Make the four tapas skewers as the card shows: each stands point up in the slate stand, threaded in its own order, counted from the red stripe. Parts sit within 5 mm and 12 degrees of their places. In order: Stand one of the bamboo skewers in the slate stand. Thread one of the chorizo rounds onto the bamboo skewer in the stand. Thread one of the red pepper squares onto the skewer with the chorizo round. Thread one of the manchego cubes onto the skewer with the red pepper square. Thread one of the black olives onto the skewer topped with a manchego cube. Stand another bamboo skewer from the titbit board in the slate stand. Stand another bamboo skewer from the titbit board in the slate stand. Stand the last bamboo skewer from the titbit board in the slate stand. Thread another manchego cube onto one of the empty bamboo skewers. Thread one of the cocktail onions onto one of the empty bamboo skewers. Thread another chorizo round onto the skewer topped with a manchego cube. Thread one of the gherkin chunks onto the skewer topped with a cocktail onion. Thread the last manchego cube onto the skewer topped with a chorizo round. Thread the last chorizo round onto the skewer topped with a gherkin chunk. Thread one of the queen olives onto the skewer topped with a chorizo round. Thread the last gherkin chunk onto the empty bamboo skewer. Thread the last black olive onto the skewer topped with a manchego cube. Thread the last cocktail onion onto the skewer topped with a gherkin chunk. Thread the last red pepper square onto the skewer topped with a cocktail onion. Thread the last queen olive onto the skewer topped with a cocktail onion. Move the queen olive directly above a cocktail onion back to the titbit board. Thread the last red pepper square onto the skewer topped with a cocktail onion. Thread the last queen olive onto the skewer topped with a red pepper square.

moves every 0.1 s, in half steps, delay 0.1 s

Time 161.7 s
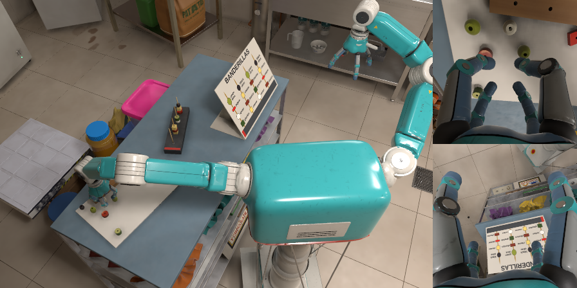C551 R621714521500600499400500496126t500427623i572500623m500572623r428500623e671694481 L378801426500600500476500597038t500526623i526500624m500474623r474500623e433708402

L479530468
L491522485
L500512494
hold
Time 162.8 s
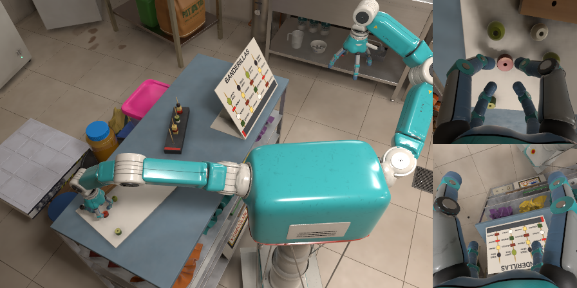C551 R621714521500600499400500496126t500427623i572500623m500572623r428500623e671694481 L376807422500600500475500597038t500526623i526500624m500474623r474500623e432712404

hold
hold
L502512499
L505528497
L504536499
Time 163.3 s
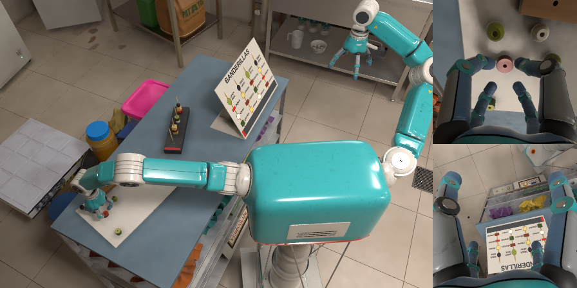C551 R621714521500600499400500496126t500427623i572500623m500572623r428500623e671694481 L376810422500600500475500597038t500526623i526500624m500474623r474500623e431713405

L501534498t500495500i495500500m500504500r505500500
L501524498i494500500m500505500r506500500
L500514500t500495500i494500500m500505500
L501506498t500495500i494500500m500505500r506500500
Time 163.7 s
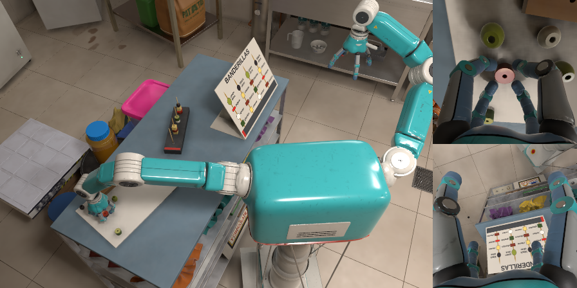C551 R620714521500600499400500496126t500427623i572500623m500572623r428500623e671694481 L376816422500600500475500597030t500521623i521500624m500478623r479500623e429716407

L501500498t500495500i494500500m500505500r506500500
Lt500495500i494500500m500505500r504500500
Lt500497498i495500497m500504498r505500497
L501496498t500493496i488500494m500510495r512500494
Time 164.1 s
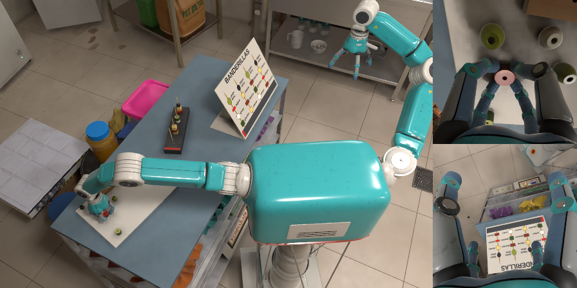C551 R621714521500600499400500496126t500427623i572500623m500572623r428500623e671694481 L376817422500600500475500597024t500518624i518500624m500481624r481500624e429716407

L501476498t500489494i483500491m500516492r517500491
L501452502t500488494i482500491m500516492r518500491
L511430520t500489495
L523422539
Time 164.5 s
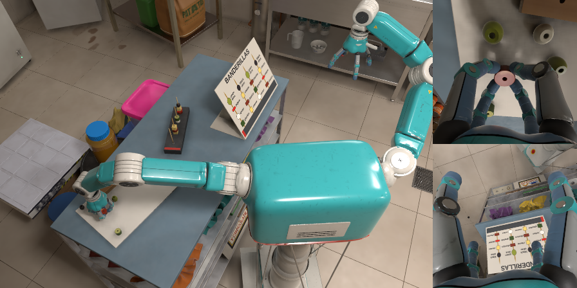C551 R621714521500600499400500496126t500427623i572500623m500572623r428500623e671694481 L377808423500600500475500597023t500517623i518500623m500482623r482500623e432711404

L535438565
L546460584
L550472594e501496502
L552474594e498502506
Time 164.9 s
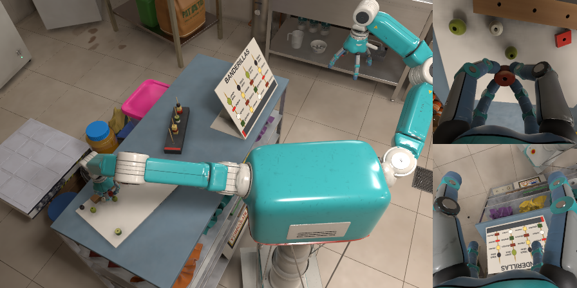C551 R621714521500600499400500496126t500427623i572500623m500572623r428500623e671694481 L386799440500600500475500597022t500517623i518500623m500482623r482500623e434707402

L552476594501500498500e494508515
L552476594e491514520
L551476596
L552474594
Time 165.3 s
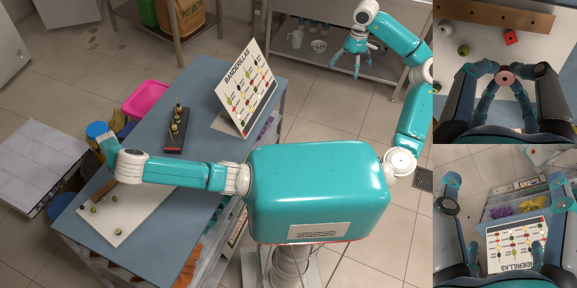C551 R621714521500600499400500496126t500427623i572500623m500572623r428500623e671694481 L397794461500600500475500597022t500517623i518500623m500482623r482500623e432709406

L553474592
L553476592
L552476594
L550474594
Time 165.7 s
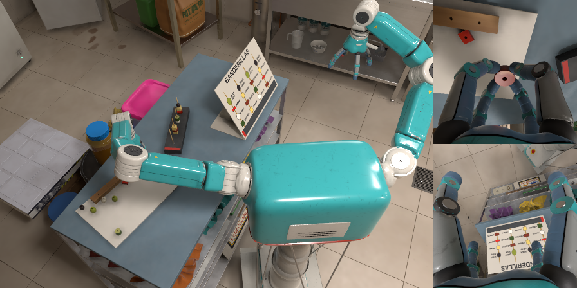C551 R621714521500600499400500496126t500427623i572500623m500572623r428500623e671694481 L408789482500600500475500597022t500517623i518500623m500482623r482500623e429716415

L550474594
L550474594
L552476594
L552476594
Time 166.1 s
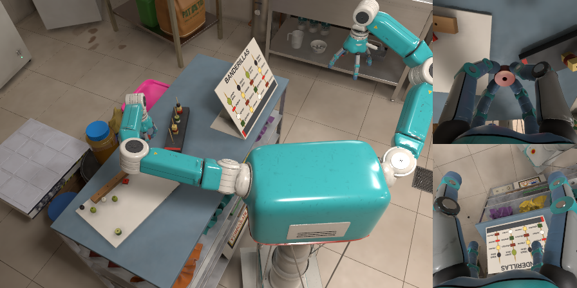C551 R620714521500600499400500496126t500427623i572500623m500572623r428500623e671694481 L419785502500600500475500597022t500517623i518500623m500482623r482500623e428726431

L553474592
L553474592500500500500e530520592
L552474594e540514599
L551474592e549510599
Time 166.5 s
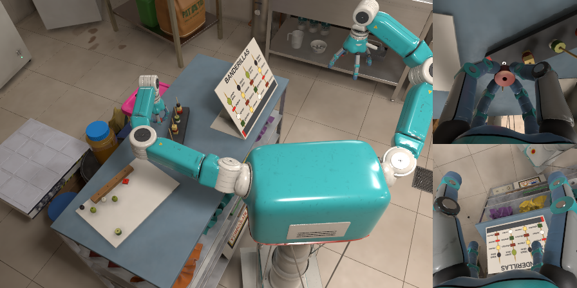C551 R620714521500600499400500496126t500427623i572500623m500572623r428500623e671694481 L430780523500600500475500597022t500517623i518500623m500482623r482500623e435732451

L546478584e554506588
L542478575
L534482560
L526484544
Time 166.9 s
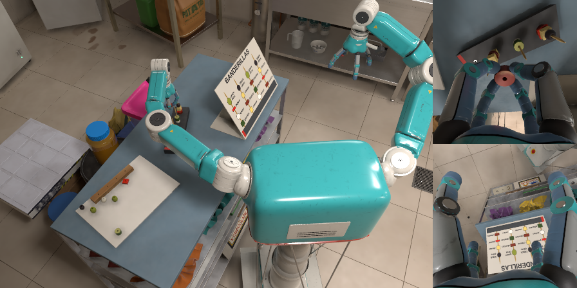C551 R621714521500600499400500496126t500427623i572500623m500572623r428500623e671694481 L439776540500600500475500597022t500517623i518500623m500482623r482500623e447732469

L515490529
L508492517
L504494507
L502496501
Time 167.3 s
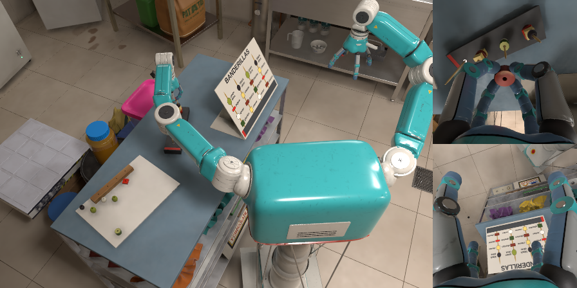C551 R621714521500600499400500496126t500427623i572500623m500572623r428500623e671694481 L442775545500600500475500597022t500517623i518500623m500482623r482500623e452731474

hold
hold
hold
hold
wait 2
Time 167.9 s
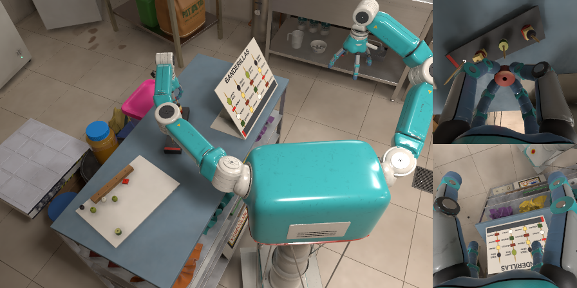C551 R620714521500600499400500496126t500427623i572500623m500572623r428500623e671694481 L442775545500600500475500597022t500517623i518500623m500482623r482500623e451731473

hold
L496508499
L494520500
L494528500
L498530499
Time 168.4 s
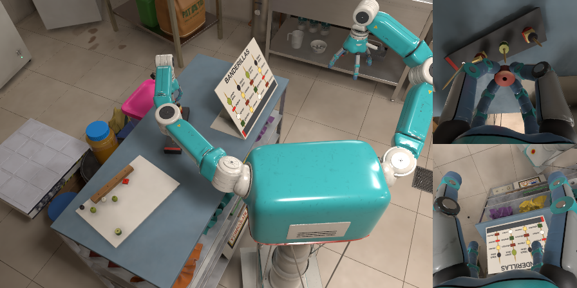C551 R620714521500600499400500496126t500427623i572500623m500572623r428500623e671694481 L441779545500600500475500597022t500517623i518500623m500482623r482500623e451733474

L501528498
L501522498
L501520498
L501524498
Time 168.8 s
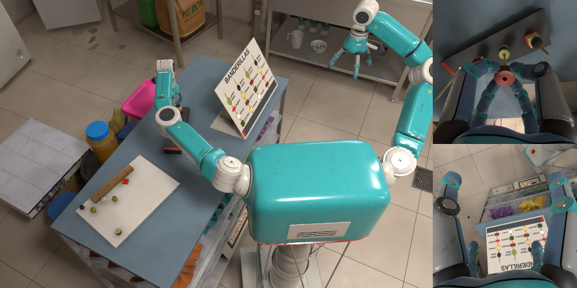C551 R621714521500600499400500496126t500427623i572500623m500572623r428500623e671694481 L441786545500600500475500597022t500517623i518500623m500482623r482500623e451736473

L501530496
L501534496
L501536496
L503536497t500492496i486500493m500512494r513500494
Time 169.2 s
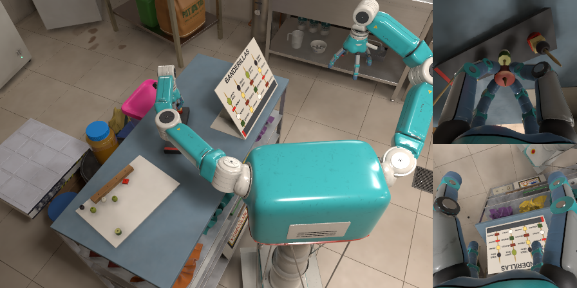C551 R620714521500600499400500496126t500427623i572500623m500572623r428500623e671694481 L441793545500600500475500597022t500517623i518500623m500482623r482500623e450740473

L503536497t500497499i495500498m500504498r504500498
L501534496t500501500i501500500m500499500r499500500
L501524496t500502500i502500500m500498500r498500500
L501510498t500503500i503500500m500497500r497500500
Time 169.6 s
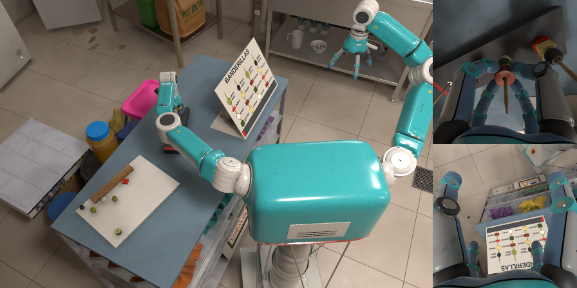C551 R620714521500600499400500496126t500427623i572500623m500572623r428500623e671694481 L441801544500600500475500597026t500519623i520500624m500480623r480500623e450744472

L501502498t500503500i503500500m500497500r497500500
hold
Li503500500m500499500
Lt500501500i502500500
L501492498
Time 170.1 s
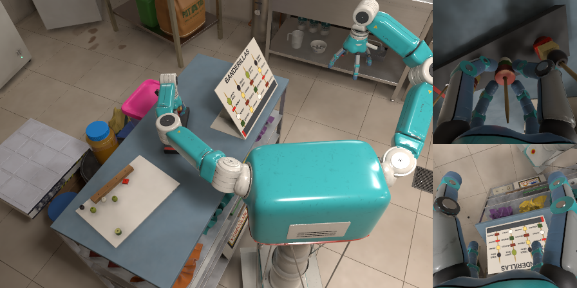C551 R620714521500600499400500496126t500427623i572500623m500572623r428500623e671694481 L441802544500600500475500597032t500522623i523500624m500477623r477500624e450744472

L501472498t500501500
L501448498
L501420498
L498404493
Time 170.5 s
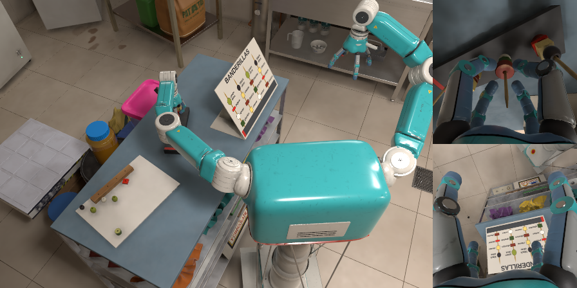C551 R621714521500600499400500496126t500427623i572500623m500572623r428500623e671694481 L441795544500600500475500597033t500523623i524500624m500477623r477500624e450740472

L485414471500498500500
L469440442500496500500
L455474418500494500500
L448500406498494499500
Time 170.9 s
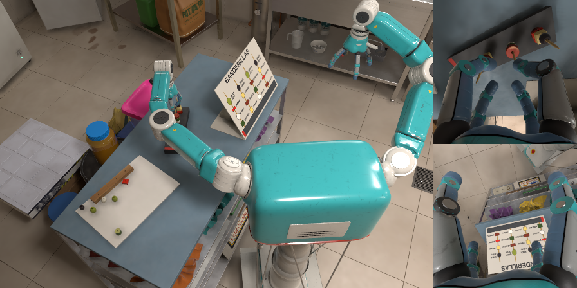C551 R621714521500600499400500496126t500427623i572500623m500572623r428500623e671694481 L437780536500600501473499596033t500523623i524500624m500477623r477500624e441733462

L447510403498494499500
L449514404501494498500
L449514404501492498500
L447514402500492500500
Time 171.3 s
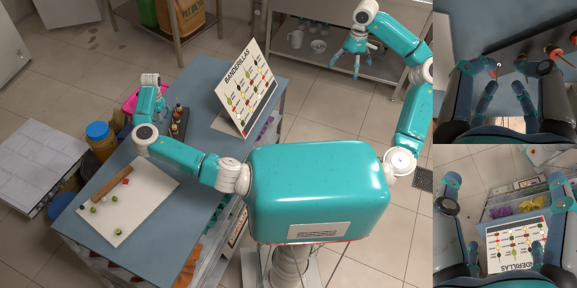C551 R620715521500600499400500496126t500427623i572500623m500572623r428500623e671694481 L426783516500600500468500595033t500523623i524500624m500477623r477500624e430730441

L447514403500494500500
L449514404498494499500m500499500r499500500
L449514404498492499500
L447514403500492500500
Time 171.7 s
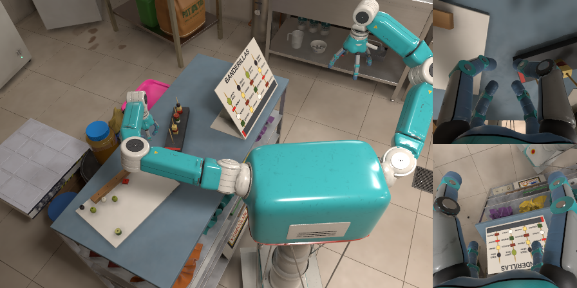C551 R620714521500600499400500496126t500427623i572500623m500572623r428500623e671694481 L414786495500600500463500593033t500523623i524500624m500477623r477500624e428722423

L447514403500494500500
L448514406500494500500
L448516406500494500500
L447516403500492500500
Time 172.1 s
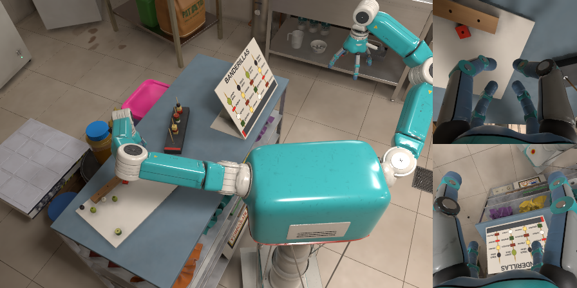C551 R621714521500600499400500496126t500427623i572500623m500572623r428500623e671694481 L403790474500600500459500591034t500523623i524500624m500476623r476500624e431712411

L447514403500492500500
L447514403500494500500
L447518408500494500500e508490475
L450522413500494500500
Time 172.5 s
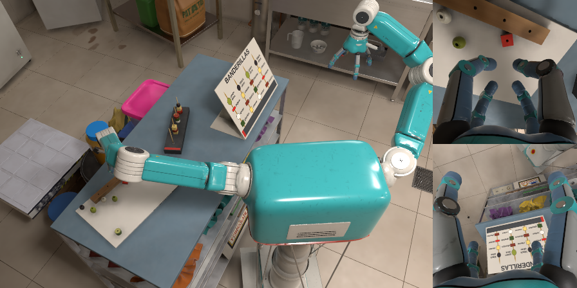C551 R621714521500600499400500496126t500427623i572500623m500572623r428500623e671694481 L390795451500600500454500589034t500523623i524500624m500476623r476500624e434707405

L461528428500494500500
L471530445
L483528469500498500500
L491522485
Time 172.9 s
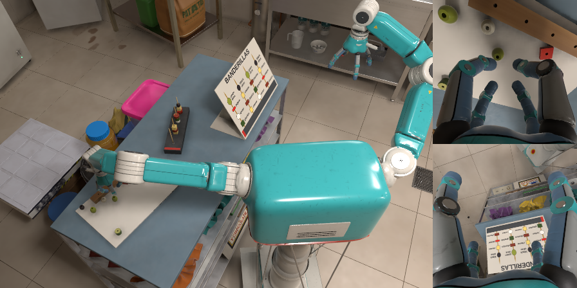C551 R621714521500600499400500496126t500427623i572500623m500572623r428500623e671694481 L384801440500600500451500587034t500523623i524500624m500476623r476500624e433709404

L498510493
L501502496
hold
hold
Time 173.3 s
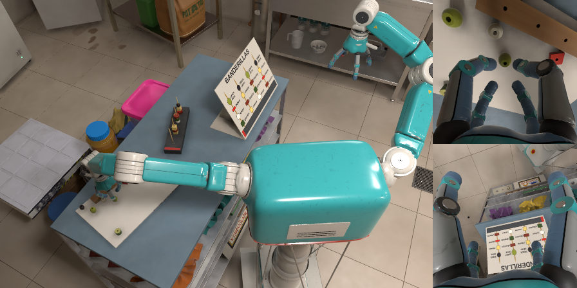C551 R621714521500600499400500496126t500427623i572500623m500572623r428500623e671694481 L383803438500600500451500587034t500523623i524500624m500476623r476500624e433709405

hold
hold
L501496502
hold
L500498500
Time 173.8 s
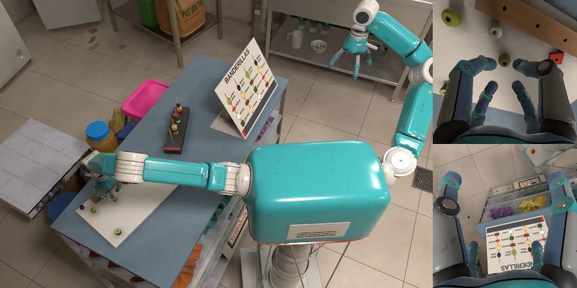C551 R621714521500600499400500496126t500427623i572500623m500572623r428500623e671694481 L383803439500600500451500587034t500523623i524500624m500476623r476500624e432709405

hold
hold
hold
L501516498
L501536498
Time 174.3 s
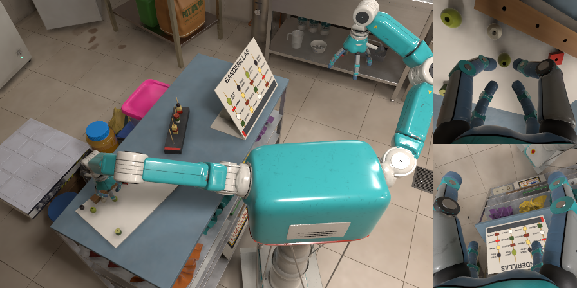C551 R621714521500600499400500496126t500427623i572500623m500572623r428500623e671694481 L383805439500600500451500587034t500523623i524500624m500476623r476500624e432710405

L501546498
L501542498t500496500i494500500m500504500r505500500
L501530498t500495500m500505500r506500500
L501516498t500495500i494500499m500505500r506500499
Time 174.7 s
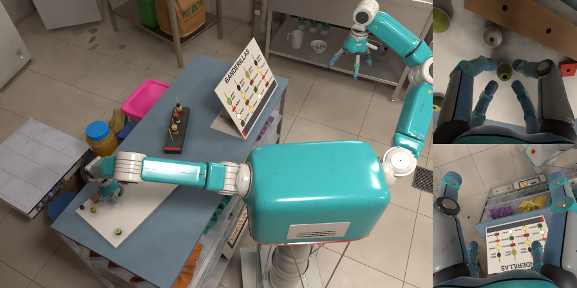C551 R621714521500600499400500496126t500427623i572500623m500572623r428500623e671694481 L383814439501600500451500587028t500520623i520500624m500479623r479500624e430715408

L499506498t500495500i493500499m500505500r506500499
Lt500495500i494500500m500505500r506500500
Lt500495500i499500500m500505500r501500500
Lt500497498i496500498m500504498r504500498
L502494501t500493496i489500494m500510495r511500494
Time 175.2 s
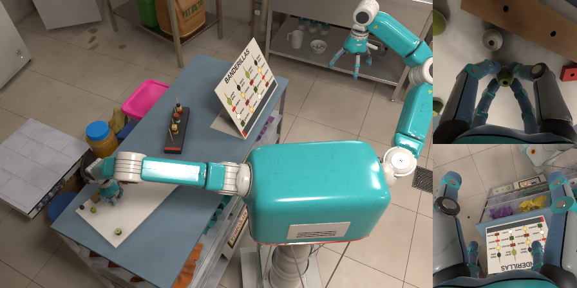C551 R621714521500600499400500496126t500427623i572500623m500572623r428500623e671694481 L383815439500600500451500587020t500516624i517500624m500483624r482500624e430715408

L502476501t500489494i483500491m500516491r517500491
L503452503t500488494i483500491m500516491r517500491
L514432524t500489494
L528428551m500515492
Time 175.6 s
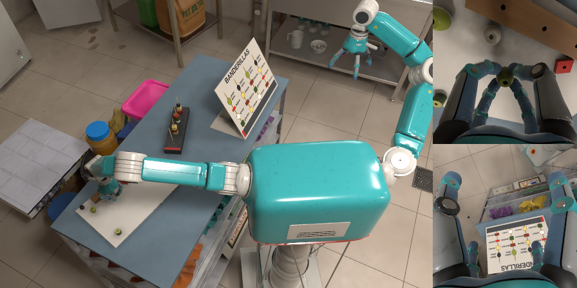C551 R621714521500600499400500496126t500427623i572500623m500572623r428500623e671694481 L385807441500600500451500587018t500515623i515500623m500484623r484500623e432711406

L542442575
L551460590
L553470597
L553472597
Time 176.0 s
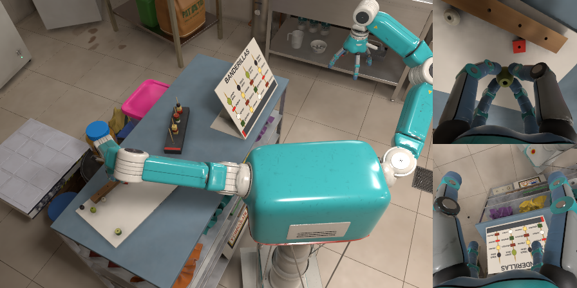C551 R621714521500600499400500496126t500427623i572500623m500572623r428500623e671694481 L395797459500600500451500587018t500515623i515500623m500484623r484500623e432710407

L554472595
L556470595
L554470595
L553470597501500498500
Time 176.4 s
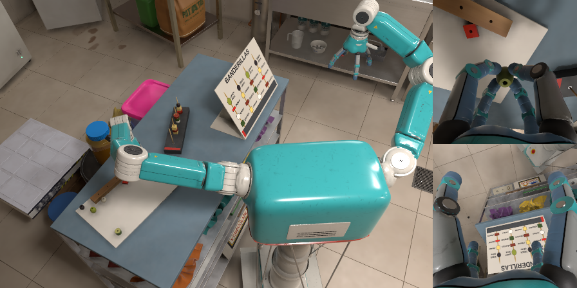C551 R621714521500600499400500496126t500427623i572500623m500572623r428500623e671694481 L408791483500600500451500587018t500515623i515500623m500484623r484500623e429717415

L552472594
L554472595e496542569
L554472595e504536580
L554470595
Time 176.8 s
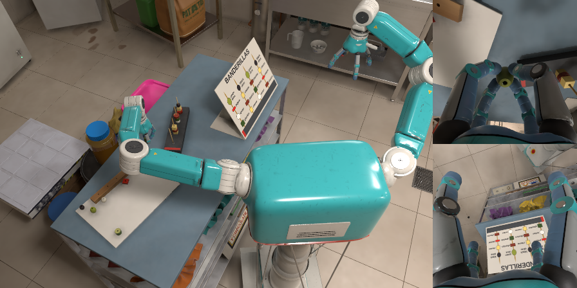C551 R621714521500600499400500496126t500427623i572500623m500572623r428500623e671694481 L418786501500600500451500587018t500515623i515500623m500484623r484500623e428726430

L554470595
L554470595
L554472595
L554472593
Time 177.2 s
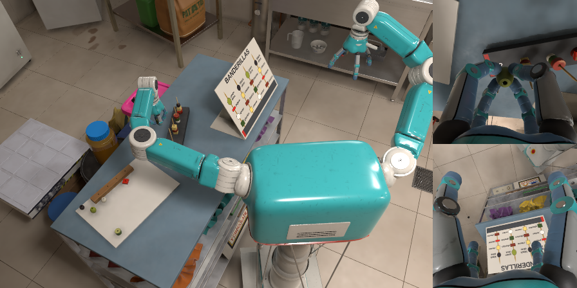C551 R620714521500600499400500496126t500427623i572500623m500572623r428500623e671694481 L429781522501600500450500587018t500515623i515500623m500484623r484500623e434732450

L550472587
L545474580
L537478563
L527482546
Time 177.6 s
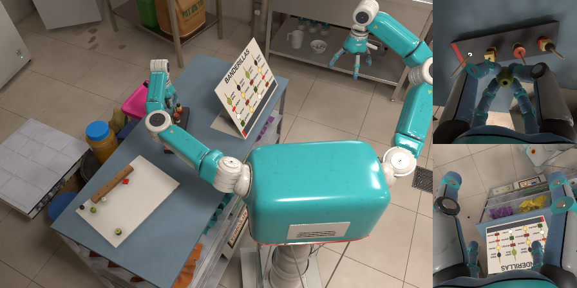C551 R621714521500600499400500496126t500427623i572500623m500572623r428500623e671694481 L439776540501600500450500587018t500515623i515500623m500484623r484500623e446732468

L517488529
L510492517
L504494507
hold
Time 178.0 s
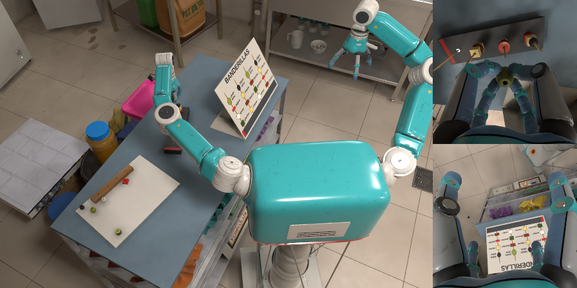C551 R621714521500600499400500496126t500427623i572500623m500572623r428500623e671694481 L442775545500600500450500587018t500515623i515500623m500484623r484500623e452731474

L501498498
hold
hold
hold
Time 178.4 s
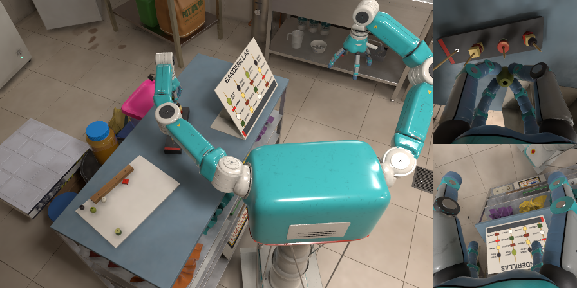C551 R620714521500600499400500496126t500427623i572500623m500572623r428500623e671694481 L442775545500600500450500587018t500515623i515500623m500484623r484500623e452732474

hold
L499496496
hold
hold
hold
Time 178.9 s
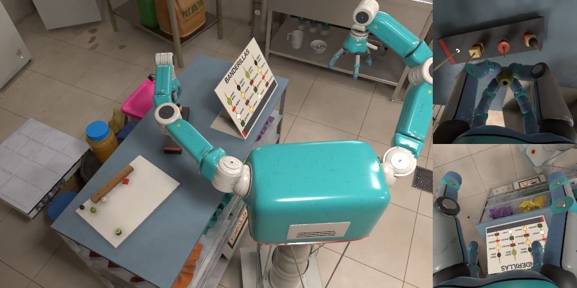C551 R621714521500600499400500496126t500427623i572500623m500572623r428500623e671694481 L442775544500600500450500587018t500515623i515500623m500484623r484500623e451732473

L496506499
L494516500
L496522501
L498520499
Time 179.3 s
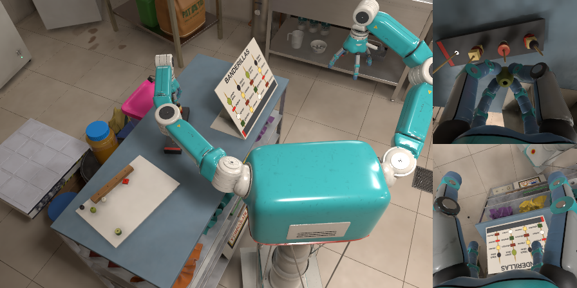C551 R620714521500600499400500496126t500427623i572500623m500572623r428500623e671694481 L441779545500600500450500587018t500515623i515500623m500484623r484500623e451733474

L501520498
L501520498
L501522498
L503524497
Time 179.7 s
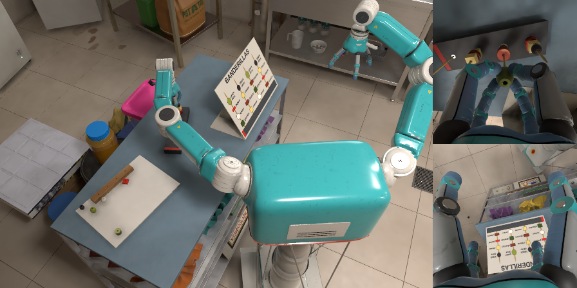C551 R620714521500600499400500496126t500427623i572500623m500572623r428500623e671694481 L441785545500600500450500587018t500515623i515500623m500484623r484500623e451736473

L503532497
L501538496t500492496i487501493m500511495r512501494
L503542497t500497499i495500498m500504498r504500498
L503540497t500501500i501500500m500499500r499500500
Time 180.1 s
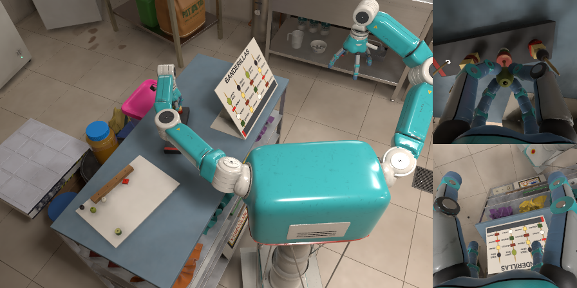C551 R620714521500600499400500496126t500427623i572500623m500572623r428500623e671694481 L441794544500600500451500587020t500516623i516500623m500483623r483500623e450740472

L501526496t500502500i502500500m500498500r498500500
L501510498t500503500i503500500m500497500r497500500
Lt500503500i503500500
L501498498i503500500
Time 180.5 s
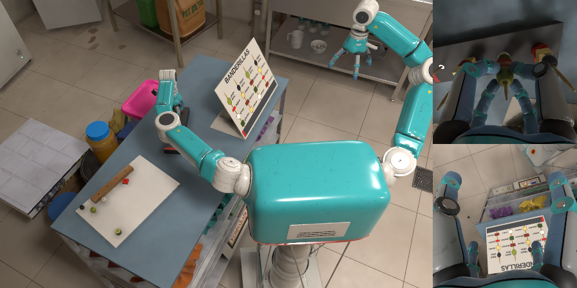C551 R621714521500600499400500496126t500427623i572500623m500572623r428500623e671694481 L441797544500600500451500587026t500520623i519500623m500480623r480500623e450742472

hold
Lt500501500m500499500r499500500
L499492498i501500500
L499474498t500501500
L501448498
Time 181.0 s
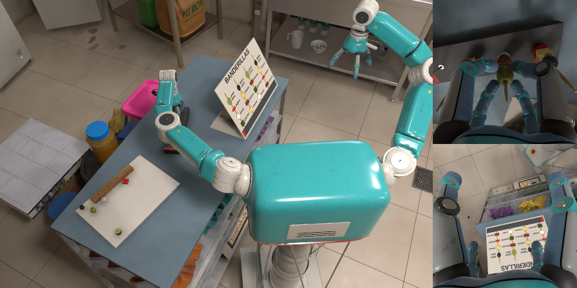C551 R621714521500600499400500496126t500427623i572500623m500572623r428500623e671694481 L441796544500600500451500587028t500521623i521500623m500479623r479500623e450741472

L500420492
L494408482
L483436448
L471474412m500499500r499500500
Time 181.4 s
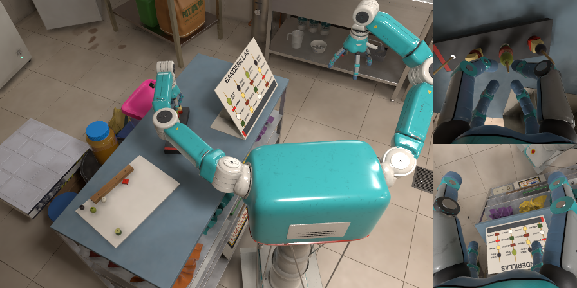C551 R621714521500600499400500496126t500427623i572500623m500572623r428500623e671694481 L440780542500600501451499587029t500521623i521500623m500479623r479500623e445734467

L462496391
L462504391
L466508394
L466508394498500499500t500501500i501500500
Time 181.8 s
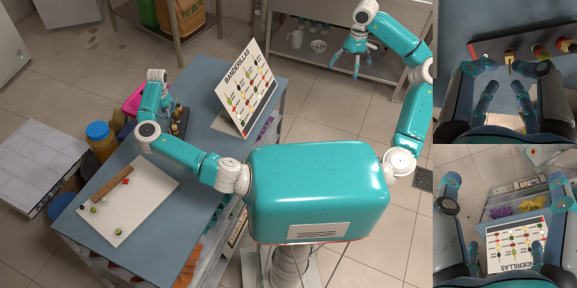C551 R621714521500600499400500496126t500427623i572500623m500572623r428500623e671694481 L432781517500600501451499587030t500521623i521500623m500478623r478500623e432730444

L464508393
L464508393
L466512394
L466514394i501500500m500499500r499500500
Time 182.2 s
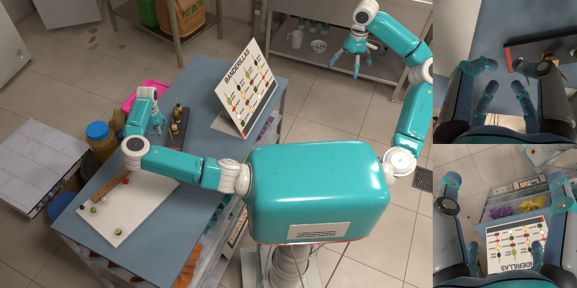C551 R621714521500600499400500496126t500427623i572500623m500572623r428500623e671694481 L424783494500600500451500587031t500522623i522500623m500478623r478500623e428721422

L465514396
L463514395
L465514396
L465514396t500501500e528454439
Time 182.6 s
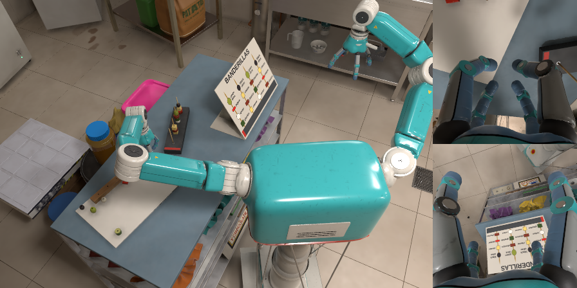C551 R620714521500600499400500496126t500427623i572500623m500572623r428500623e671694481 L418787474500600500451500587031t500522623i523500623m500478623r478500623e433708406

L463516395
L463516397
L465516396
L465514396i501500500m500499500r499500500
